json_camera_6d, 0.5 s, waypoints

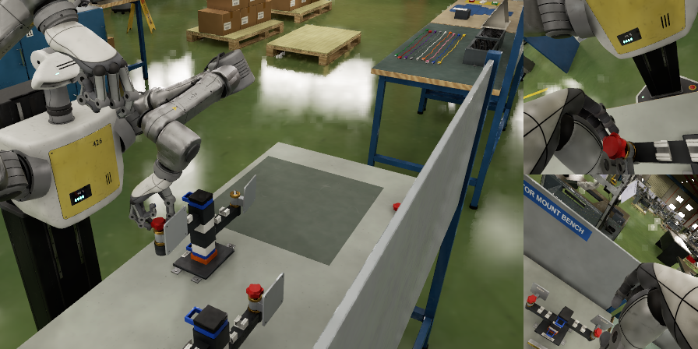R -250 -100 806, -1 87 49, 86 26 -44, 22, tips 15 24 122, 17 78 123, 7 47 80, -11 43 71. L -253 115 1208, 16 86 48, 99 -13 -11, 33, tips 15 -26 134, 25 -74 135, 6 -75 135, -11 -44 68. Base. Camera 940, 1 -87 -50
{"right": {"position": [-0.250, -0.100, 0.806], "rotation": [0.508, -0.417, 0.753, 0.861, 0.257, -0.439], "gripper": 0.022, "thumb": [0.015, 0.024, 0.122], "index": [0.017, 0.078, 0.123], "middle": [0.007, 0.047, 0.080], "ring": [-0.011, 0.043, 0.071]}, "left": {"position": [-0.253, 0.115, 1.208], "rotation": [0.033, -0.489, 0.871, 0.986, -0.126, -0.108], "gripper": 0.033, "thumb": [0.015, -0.026, 0.134], "index": [0.025, -0.074, 0.135], "middle": [0.006, -0.075, 0.135], "ring": [-0.011, -0.044, 0.068]}, "base": [0.000, 0.000, 0.000]}

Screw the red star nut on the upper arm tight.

{"right": {"position": [-0.251, -0.100, 0.805], "rotation": [0.508, -0.418, 0.753, 0.861, 0.258, -0.438], "gripper": 0.022, "thumb": [0.016, 0.024, 0.122], "index": [0.017, 0.078, 0.123], "middle": [0.007, 0.047, 0.080], "ring": [-0.011, 0.043, 0.070]}, "left": {"position": [-0.253, 0.115, 1.209], "rotation": [0.909, -0.198, 0.368, 0.413, 0.295, -0.862], "gripper": 0.018, "thumb": [0.017, -0.053, 0.126], "index": [0.024, -0.061, 0.131], "middle": [0.006, -0.061, 0.131], "ring": [-0.011, -0.045, 0.063]}, "base": [0.000, 0.000, 0.000]}
